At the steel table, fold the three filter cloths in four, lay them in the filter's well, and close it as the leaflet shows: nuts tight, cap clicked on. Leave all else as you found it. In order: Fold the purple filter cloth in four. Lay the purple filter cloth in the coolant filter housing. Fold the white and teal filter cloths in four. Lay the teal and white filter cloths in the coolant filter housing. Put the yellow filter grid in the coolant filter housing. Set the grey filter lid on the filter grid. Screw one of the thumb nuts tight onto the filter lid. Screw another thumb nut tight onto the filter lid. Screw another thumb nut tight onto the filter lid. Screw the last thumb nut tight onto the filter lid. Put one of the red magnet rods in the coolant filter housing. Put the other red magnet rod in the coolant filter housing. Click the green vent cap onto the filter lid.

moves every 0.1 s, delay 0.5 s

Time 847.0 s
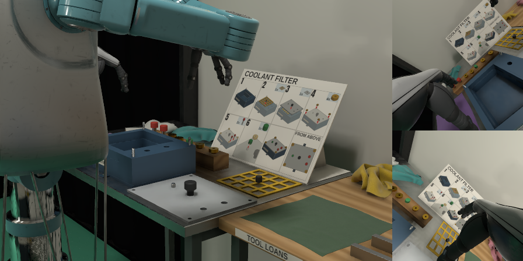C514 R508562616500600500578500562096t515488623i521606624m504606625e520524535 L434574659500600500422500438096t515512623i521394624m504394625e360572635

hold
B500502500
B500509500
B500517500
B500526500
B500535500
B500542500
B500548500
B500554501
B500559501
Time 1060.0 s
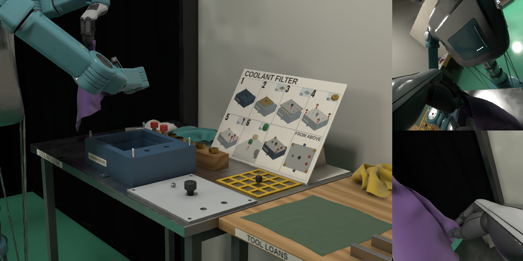C514 R421586727416541537540500592000t515539626i522551626m504550626e432555620 L409544720498600491520509598000t516459623i521445625m504444624e352519750

hold
hold
hold
hold
hold
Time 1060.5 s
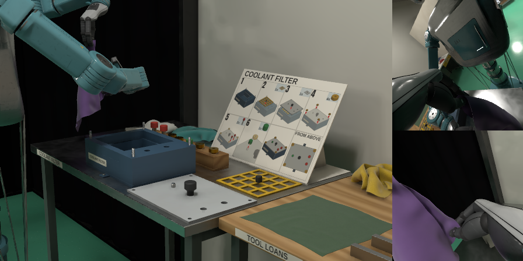C514 R421586727416541537540500592000t515540625i521551626m504549626e432555620 L409544720498600491520509598000t516459623i521445625m504444624e352519750

hold
hold
hold
hold
hold
hold
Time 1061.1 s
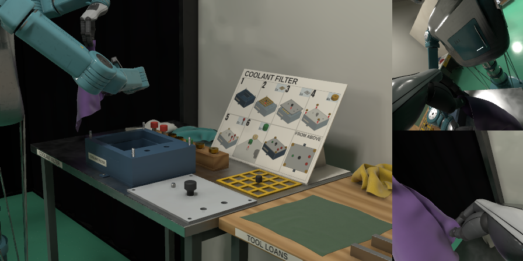C514 R421586727416541537540500592000t515540625i521551626m504549626e432555620 L409544720498600491520509598000t516459623i521445625m504444624e352519750

hold
hold
hold
hold
hold
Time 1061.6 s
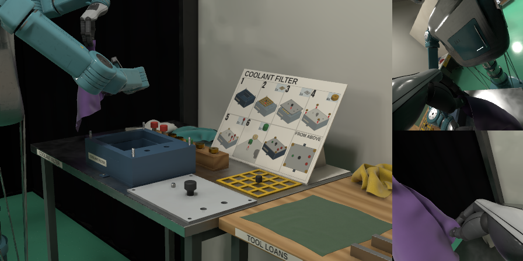C514 R421586727416541537540500592000t515540625i521551626m504549626e432555620 L409544720498600491520509598000t516459623i521445625m504444624e352519750

hold
hold
hold
hold
hold
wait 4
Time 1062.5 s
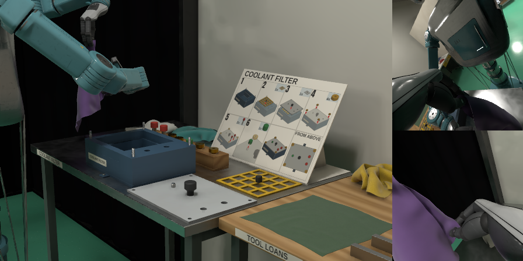C514 R421586727416541537540500592000t515540625i521551626m504549626e432555620 L409544720498600491520509598000t516459623i521445625m504444624e352519750

hold
hold
hold
hold
hold
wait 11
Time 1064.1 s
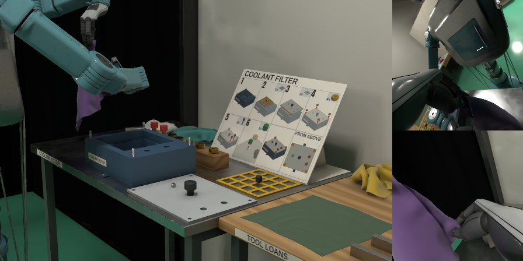C514 R421586727416541537540500592000t515540625i521551626m504549626e432555620 L409544720498600491520509598000t516459623i521445625m504444624e352519750

hold
hold
hold
hold
hold
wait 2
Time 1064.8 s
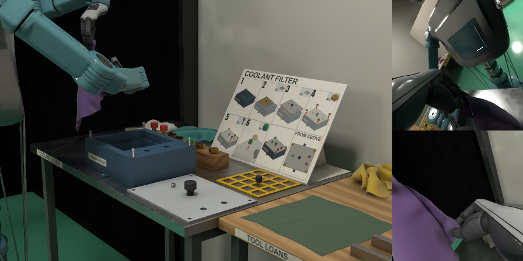C514 R421586727416541537540500592000t515540625i521551626m504549626e432555620 L409544720498600491520509598000t516459623i521445625m504444624e352519750

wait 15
L500501500500501500500
R502498500500498498500 L498502497502506499500e501495500
R504497499499495497500 L495504495504511498500e501491501
R504496499499493496500 L494504494504513497500e500489502
R504496499499493496500 L494505494504514497500e501489501
R504497499499493496500 L494505494504514498500e501488500
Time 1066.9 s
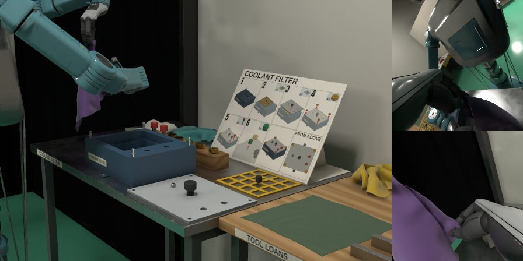C514 R421586727416541537540500592000t515540625i521551626m504549626e432555620 L409544720498600491520509598000t516459623i521445625m504444624e352519750

R504497499498493496500 L494504493505514498500e502489499
R504497499498493495500 L494504493505513497500e501489500
R504497499499494496500 L494504494504512497500e502488500
L496503497502508499500
R501499500500499499500 L499501499
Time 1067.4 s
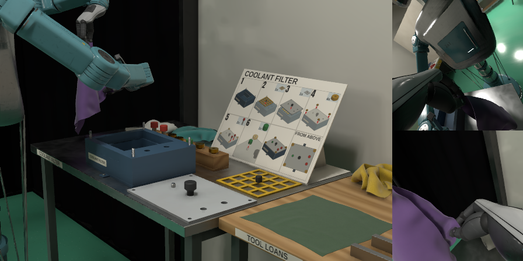C514 R422585727416545529532499595000t515540625i521551626m504549626e433553623 L407546718501600497538502593000t516459623i521445625m504444624e353514750

hold
hold
hold
hold
hold
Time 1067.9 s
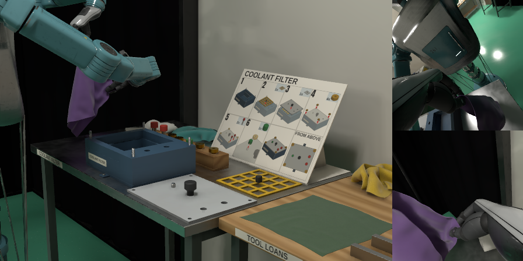C514 R424584726416551519522499598000t515540625i521551626m504549626e434549627 L405548715505600504556494582000t516459623i521445625m504444624e353509750

hold
hold
hold
hold
hold
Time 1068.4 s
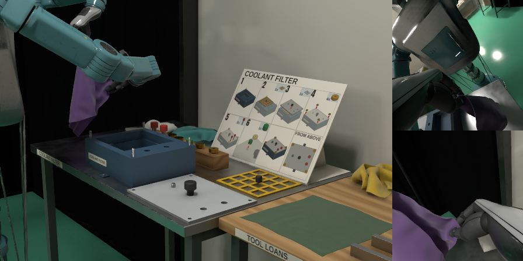C514 R425584726417552519522499598000t515540625i521551626m504549626e434548628 L404548715505600504557494582000t516459623i521445625m504444624e354509750

hold
hold
hold
hold
hold
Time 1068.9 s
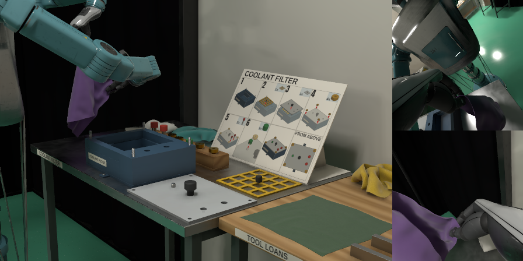C514 R425584726417552519522499598000t515540625i521551626m504549626e434548628 L405548715505600504557494582000t516459623i521445625m504444624e354509750

hold
hold
hold
hold
hold
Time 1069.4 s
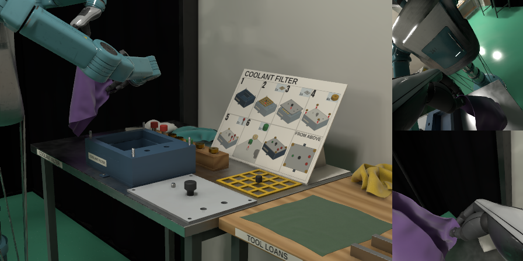C514 R425584726417552519522499598000t515540625i521551626m504549626e434548628 L405548715505600504557494582000t516459623i521445625m504444624e354509750

hold
hold
hold
hold
hold
hold
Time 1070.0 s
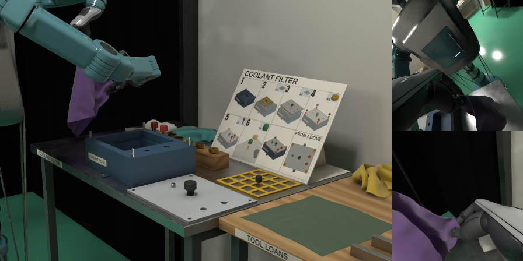C514 R425584726417552519522499598000t515540625i521551626m504549626e434548628 L405548715505600504557494582000t516459623i521445625m504444624e354509750

hold
hold
hold
hold
hold
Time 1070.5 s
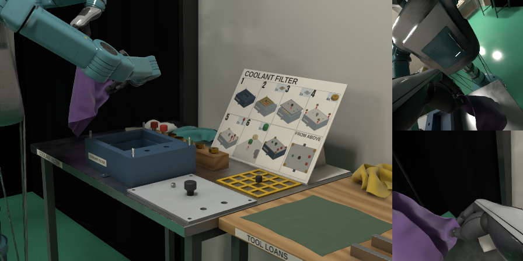C514 R425584726417552519522499598000t515540625i521551626m504549626e434548628 L405548715505600504557494582000t516459623i521445625m504444624e354509750

hold
hold
hold
hold
hold
hold
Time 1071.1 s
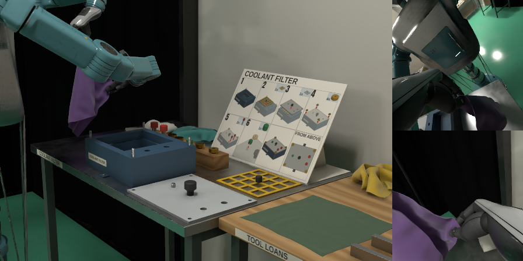C514 R425584726417552519522499598000t515540625i521551626m504549626e434548628 L405548715505600504557494582000t516459623i521445625m504444624e354509750

hold
R501499500499497498500 L497502498502506499500
R503497499499494497500 L495504495504512497500e501494499
R504496499499493496500 L494505493505514497500e501489499
R504496499499493495500 L494505494504514498500e502491498
R503496500498493494500 L494505494503514497500e501496499
R502494501497492494500 L494506494502515496500e500495500
R501494501497492493500 L493507494501515496500e500492500
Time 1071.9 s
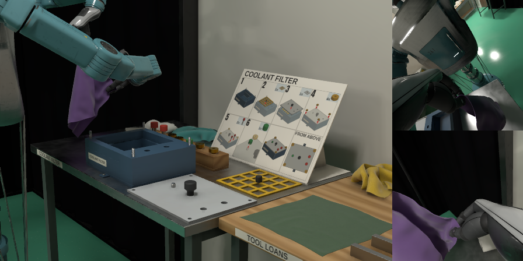C514 R425584726417553516519499598000t515540625i521551626m504549626e434548628 L404549715506600506562492578000t516459623i521445625m504444624e354509750

R500493501497492493500 L493507494501515497500e501494499
R501493501497492493500 L494507495502515497500
R501494501497492493500 L494507495502516496500
R501494501497492493500 L494506495501516496500
R500494501497491493500 L494506494501516497500
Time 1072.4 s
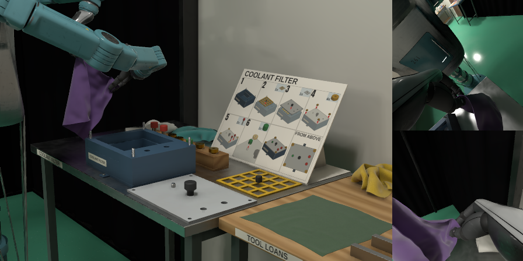C514 R427582725420560505507501600000t515540625i521551626m504549626e435542635 L401552712514599509578483561000t516459623i521445625m504444624e354505750

R500494501497491493500 L494507494502515497500
R500494501497492493500 L494507494502515496500
R500493501497492493500 L494507495501515496500
R500493501497492493500 L494507495501516497500
R499494501498492493500 L495507496500516497500
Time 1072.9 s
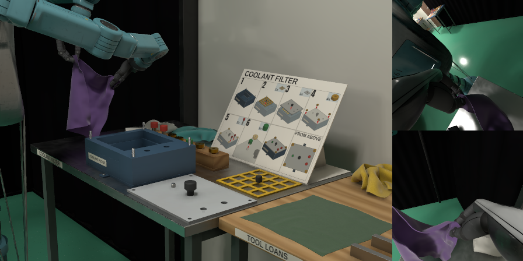C514 R427579725429570491493506600000t515540625i521551626m504549626e434534643 L398555709523597507590476536000t516459623i521445625m504444624e354504750

R498493501499492493500 L496506496499515496500e498499502
R498492501499493493500e499487506 L496505497499515496500
R498493500499493493500e500488504 L496504497499516496500
R498493500500493493500e500491503 L497505497499516496500
R497493501500493494500 L497506497499515496500
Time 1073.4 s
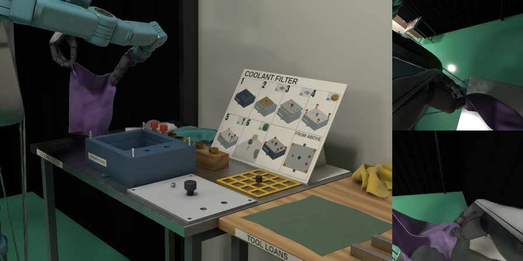C514 R428575725443578476478514596000t515540625i521551626m504549626e430526652 L395559705531595501595469505000t517459623i521445625m504444624e354506750

R497492501500493494500 L497506497499515496500
R498493500499493493500 L497505497498515496500
R498492500499493493500 L497505497498515497500
R498493500500493493500 L497505497499516497500
R497493500500493494500 L497506497499516496500
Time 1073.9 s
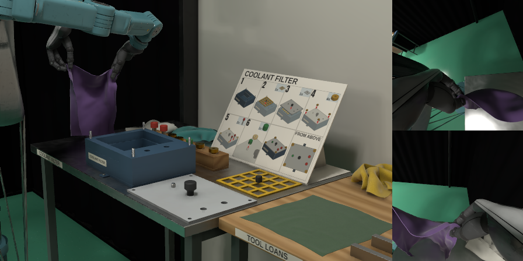C514 R427572725457584468467518593000t515540625i521551626m504549626e428521655 L394562703537592490590462478000t517459623i521445625m504444624e353506751

R498493500499493494500 L497505497499514496500
L498503498499509498500
hold
hold
R500500499
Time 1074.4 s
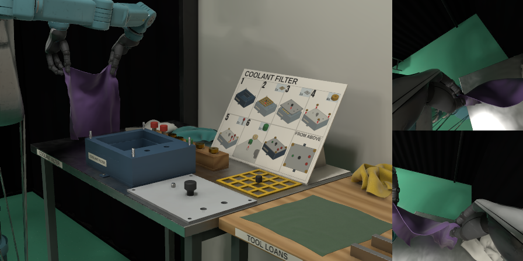C514 R427568725472589463458523588000t515540625i521551626m504549626e427517657 L392565701538590477577456455000t517459623i521445625m504444624e350508753

hold
hold
hold
hold
hold
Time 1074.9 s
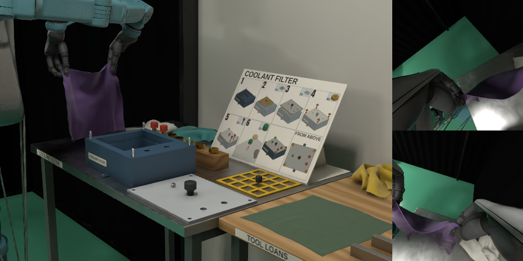C514 R427567725478589461454526585000t515540625i521551626m504549626e426515658 L392566700537588472571453447000t517459623i521445625m504444624e349509754

hold
R501500500
hold
hold
hold
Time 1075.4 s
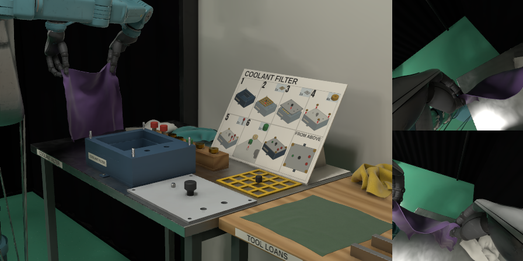C514 R426567725478589461454526585000t515540625i521551626m504549626e427515658 L392566700537588472571453447000t517459623i521445625m504444624e349509754

hold
hold
hold
hold
hold
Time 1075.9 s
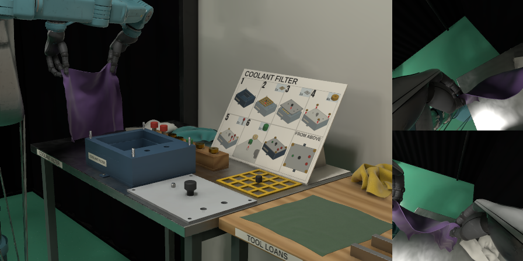C514 R427567725478589461454526585000t515540625i521551626m504549626e426515658 L391566700537588472571453447000t517459623i521445625m504444624e349509754

hold
hold
hold
hold
hold
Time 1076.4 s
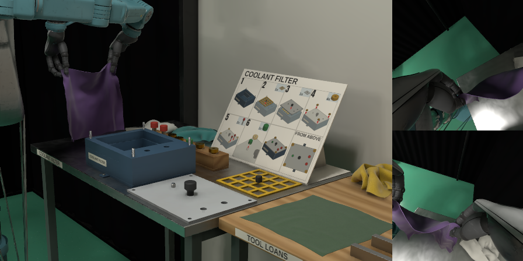C514 R427567725478589461454526585000t515540625i521551626m504549626e426515658 L391566700537588472571453447000t517459623i521445625m504444624e349509754

hold
hold
hold
hold
hold
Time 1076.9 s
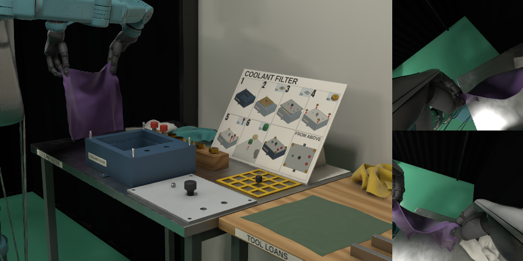C514 R427567725478589461454526585000t515540625i521551626m504549626e426515658 L391566700537588472571453447000t517459623i521445625m504444624e349509754

hold
hold
hold
hold
hold
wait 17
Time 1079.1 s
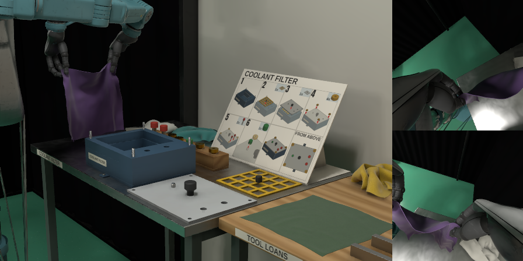C514 R427567725478589461454526585000t515540625i521551626m504549626e426515658 L391566700537588472571453447000t517459623i521445625m504444624e349509754

hold
hold
hold
hold
hold
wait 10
